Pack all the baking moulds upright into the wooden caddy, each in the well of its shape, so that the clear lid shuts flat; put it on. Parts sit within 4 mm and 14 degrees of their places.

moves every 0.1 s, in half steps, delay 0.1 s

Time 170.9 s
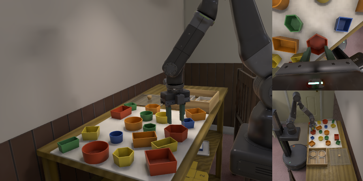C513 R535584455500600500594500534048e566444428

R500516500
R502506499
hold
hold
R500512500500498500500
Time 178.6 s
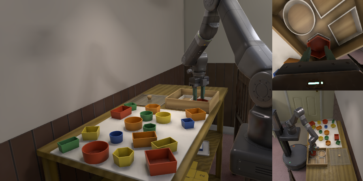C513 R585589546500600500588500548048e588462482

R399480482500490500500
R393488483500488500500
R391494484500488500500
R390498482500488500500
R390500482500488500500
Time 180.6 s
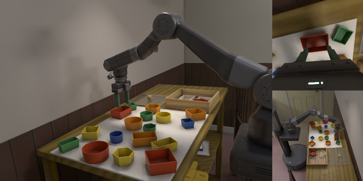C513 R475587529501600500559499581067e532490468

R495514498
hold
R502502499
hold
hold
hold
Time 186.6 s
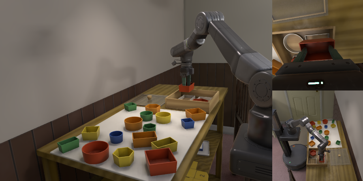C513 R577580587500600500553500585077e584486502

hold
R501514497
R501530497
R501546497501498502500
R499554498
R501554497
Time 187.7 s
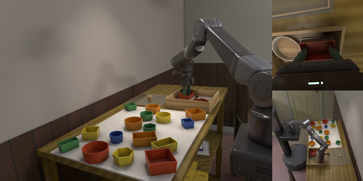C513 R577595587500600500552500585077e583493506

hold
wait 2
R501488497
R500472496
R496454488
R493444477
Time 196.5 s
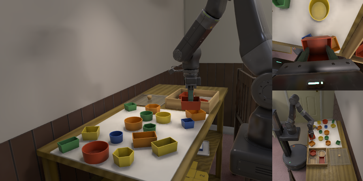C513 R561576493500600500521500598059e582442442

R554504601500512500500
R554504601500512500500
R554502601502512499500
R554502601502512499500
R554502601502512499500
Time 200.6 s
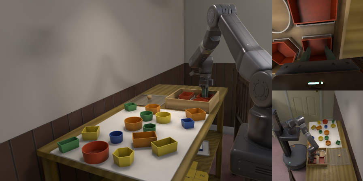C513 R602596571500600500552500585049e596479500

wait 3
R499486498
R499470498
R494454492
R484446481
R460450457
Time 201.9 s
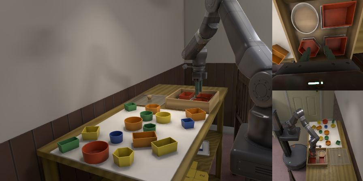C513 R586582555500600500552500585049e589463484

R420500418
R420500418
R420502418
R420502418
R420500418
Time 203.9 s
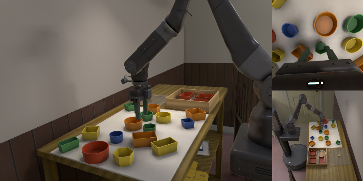C513 R499581467500600501552499585057e550454433

R421502419
R421502419
R421502419
R421506419
R422512418
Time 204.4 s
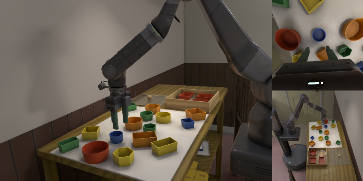C513 R477581445500600501552499585057e540460421

R424516422
R435524434
R449530449
R470530468
R487524484
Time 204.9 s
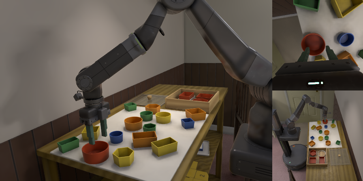C513 R459586427501600501552499585057e529470412

R498514496
hold
hold
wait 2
R504502503
R505502504
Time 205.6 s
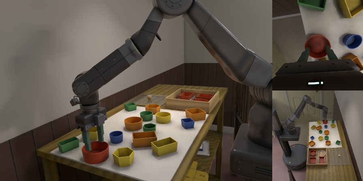C513 R457590425500600500552500585057e527472411

hold
hold
hold
R502510499
R501522497
R501528497
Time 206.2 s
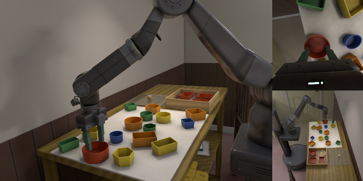C513 R457590425500600500552500585057e527473411

R502526499
R503520501
R501512502500500500511
hold
hold
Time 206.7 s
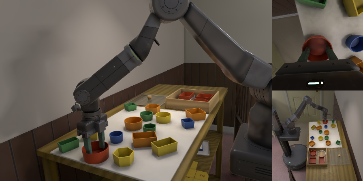C513 R457596425500600500552500585057e524476411

R502502499
hold
hold
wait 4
R503488501
R503474501
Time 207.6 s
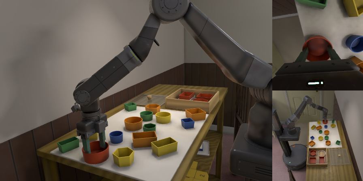C513 R457596425500600500552500585067e524476411

R503448501
R505432506
R524434528
R541446553
R556462570
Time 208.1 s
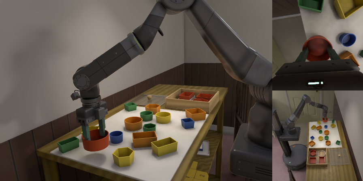C513 R459583427500600500552500585067e531468412

R564476582
R569486586
R567492587
R567498587
R570500588
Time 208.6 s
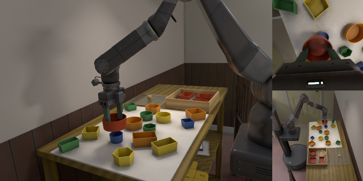C513 R475576449500600500552500585067e541459423

R569500586
R567500587
R567500587
R567500587
R569502586
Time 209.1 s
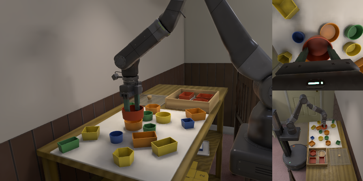C513 R493576472500600500552500585067e550455435

R570502588
R569502586
R567500587
R567500587
R567500587
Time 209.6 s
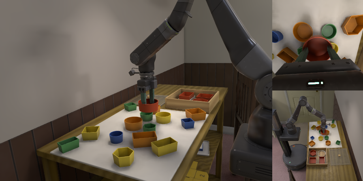C513 R511576496500600500552500585067e557454447

R567502587
R569502586
R569502586
R566500585
R567500587
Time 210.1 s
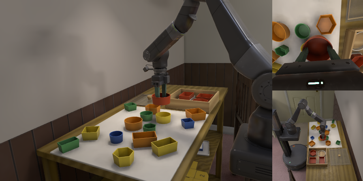C513 R530576519500600500552500585067e564456460

R567502587
R567502587
R566502585
R568504584
R566506581
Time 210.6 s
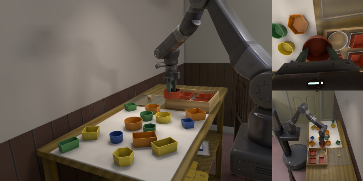C513 R547576543500600500552500585067e571462474

R557510572
R545512558
R530512536
R517512520
hold
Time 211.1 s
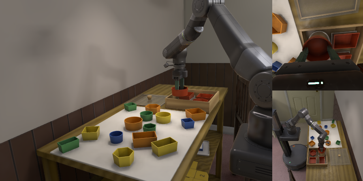C513 R561579561500600500552500585067e577469485

hold
hold
hold
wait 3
R498500496
hold
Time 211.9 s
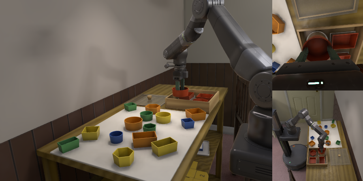C513 R562580562500600500552500585067e577470486

hold
hold
R501514497
R501530497
R499546498
R499552498
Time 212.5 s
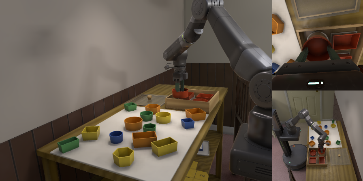C513 R561583561500600500552500585067e576471487

R501552497
R501544497
R499532498
R499520498500500500497
R502510499
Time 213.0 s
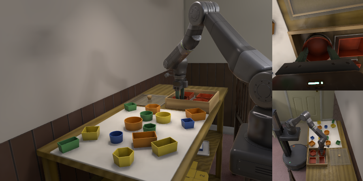C513 R561595561500600500552500585067e574477492

R502504499
hold
R499502498500500500493
R499500498
hold
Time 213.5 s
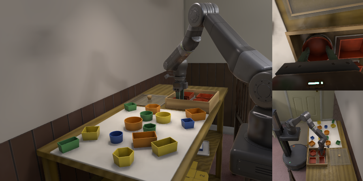C513 R561596561500600500552500585057e574478492

hold
hold
R501490497
R501476497
R502458495
R503448487500502500500
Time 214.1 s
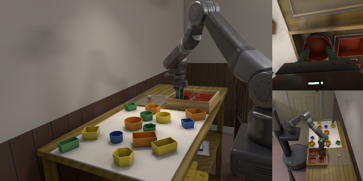C513 R561593561500600500552500585057e574476491

R506450463500510500500
R510462436500518500482
R513474415500526500500
R512484404500532500500
R513492399500536500500
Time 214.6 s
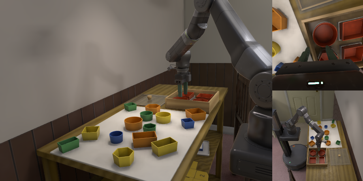C513 R563582547500600500565500576045e577464480

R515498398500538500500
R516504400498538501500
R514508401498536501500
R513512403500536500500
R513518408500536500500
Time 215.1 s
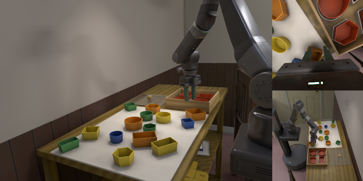C513 R567582520500600500587500550039e580452465

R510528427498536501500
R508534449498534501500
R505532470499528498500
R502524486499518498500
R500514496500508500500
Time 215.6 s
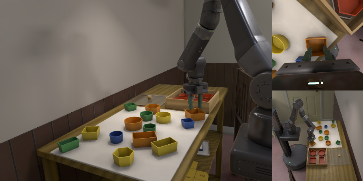C513 R569589506500600500597500524039e579450460

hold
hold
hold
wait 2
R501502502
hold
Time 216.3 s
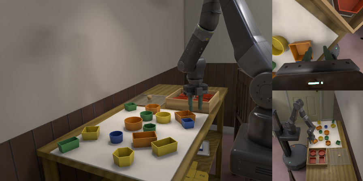C513 R569590505500600500598500520039e578451461

hold
hold
R493500495
R482498491
R464496482500498500500
R450498476500496500500
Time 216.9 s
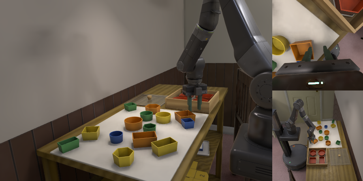C513 R568590505500600500598500520039e577451461

R447500475500496500500
R452504477498496501500
R467506483
R479508490500498500500
R491506496
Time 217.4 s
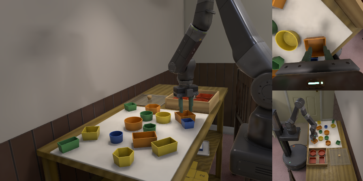C513 R556590499500600500597500523039e571451457

hold
hold
R502512499
R502522499
R500526500
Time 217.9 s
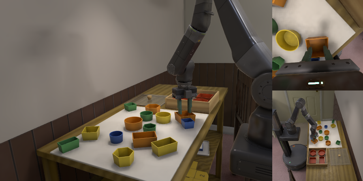C513 R554592499500600500597500524039e570452457

R500526500
R500520500
R502512499500500500512
hold
hold
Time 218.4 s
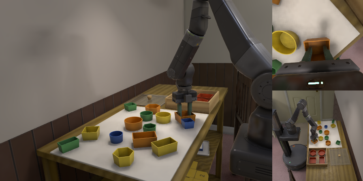C513 R555597499500600500597500524039e567455461

R499502498
hold
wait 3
R500490500
R500474500
R503450501
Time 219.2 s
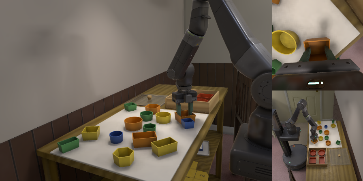C513 R554596499500600500597500524049e567455460

R505434506501502502500
R518436527501506502500
R534446550500514500500
R547462570499520498500
R556476584500524500500
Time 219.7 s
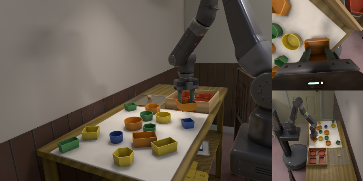C513 R558581504500600500598500519049e577448454

R559488589500526500500
R561494588500526500500
R560498591502526499500
R560500591502526499500
R561502588500526500500
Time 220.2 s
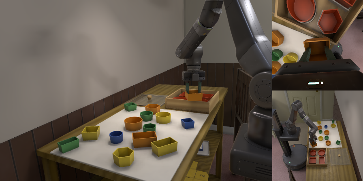C513 R574577528499600500600501495049e585451465

R561502588500526500500
R559502589502526499500
R559502589502526499500
R559506589502526499500
R557508585500526500500
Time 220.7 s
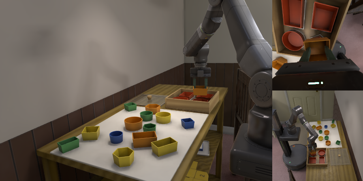C513 R590577552499600500596501471049e592460481

R549510574500526500500
R541510558502526499500
R525512536502520499500
R514512520502512499500
R505508506500506500500
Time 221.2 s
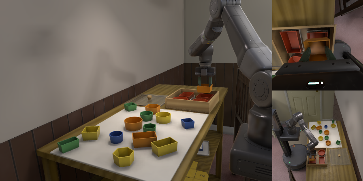C513 R601579570500600500587500451049e597470493

hold
R499500498
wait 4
R498498496
hold
hold
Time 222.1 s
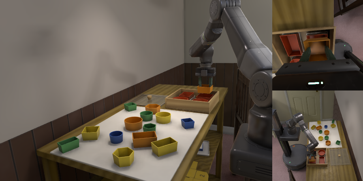C513 R603580571500600500585500448049e597471494

hold
R501514497
R502530499
R502544499
R501550497
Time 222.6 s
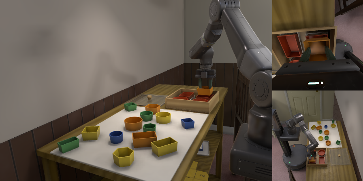C513 R603584571500600500585500448049e597473495

R501548497
R499540498
R499530498
R499520498
R501510497
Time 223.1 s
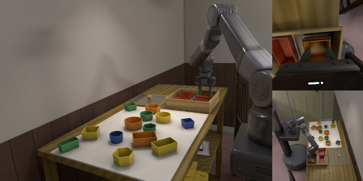C513 R603595571500600500585500448049e597478499

hold
hold
R499500498500500500490
hold
R499502498
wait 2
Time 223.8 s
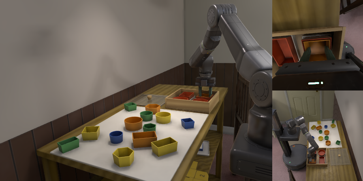C513 R603596571500600500585500448040e597479500

hold
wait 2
R499488498
R499472498
R493454495
R481446489502498499500
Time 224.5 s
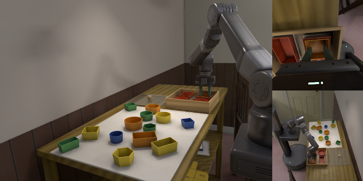C513 R602592571500600500585500448039e597477499

R451454478502490499500
R425468467500482500497
R405480459500474500500
R399488457500468500500
R396494454498466501500
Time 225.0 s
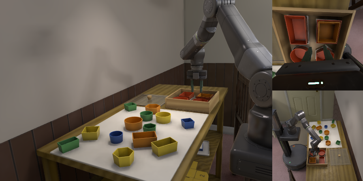C513 R585582564500600501592500461039e589469490

R397498456498466501500
R397500456500466500500
R399500455500466500500
R398500454500466500500
R397502456501466502500
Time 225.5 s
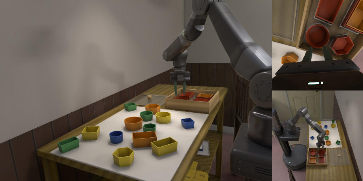C513 R557581552501600500600499492036e576466482

R397504456501464502500
R399506455498464501500
R399512457498466501500
R403518460500466500500
R418526463500466500500
